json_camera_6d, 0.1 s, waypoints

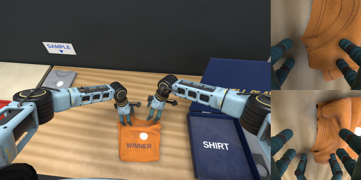R 89 121 714, -22 66 72, -9 72 -69, 70, tips 19 -43 132, 19 43 131, -19 43 131, -19 -43 131. L -39 157 758, 19 69 69, -10 72 -69, 70, tips 19 43 131, 19 -43 131, -19 -44 131, -19 43 131. Base. Head 6 54. Camera 1536, 0 -58 -81
{"right": {"position": [0.089, 0.121, 0.714], "rotation": [0.971, 0.217, 0.097, -0.092, 0.719, -0.688], "gripper": 0.070, "thumb": [0.019, -0.043, 0.132], "index": [0.019, 0.043, 0.131], "middle": [-0.019, 0.043, 0.131], "ring": [-0.019, -0.043, 0.131]}, "left": {"position": [-0.039, 0.157, 0.758], "rotation": [0.976, -0.062, -0.208, -0.101, 0.718, -0.689], "gripper": 0.070, "thumb": [0.019, 0.043, 0.131], "index": [0.019, -0.043, 0.131], "middle": [-0.019, -0.044, 0.131], "ring": [-0.019, 0.043, 0.131]}, "base": [0.000, 0.000, 0.000], "head": [0.100, 0.949]}

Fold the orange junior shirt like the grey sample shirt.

{"right": {"position": [0.092, 0.131, 0.712], "rotation": [0.974, 0.200, 0.104, -0.075, 0.720, -0.690], "gripper": 0.070, "thumb": [0.019, -0.043, 0.131], "index": [0.019, 0.043, 0.131], "middle": [-0.019, 0.043, 0.131], "ring": [-0.019, -0.043, 0.131]}, "left": {"position": [-0.039, 0.148, 0.746], "rotation": [0.976, -0.063, -0.210, -0.102, 0.717, -0.690], "gripper": 0.070, "thumb": [0.019, 0.044, 0.131], "index": [0.019, -0.043, 0.132], "middle": [-0.019, -0.044, 0.131], "ring": [-0.019, 0.042, 0.131]}, "base": [0.000, 0.000, 0.000], "head": [0.100, 0.935]}
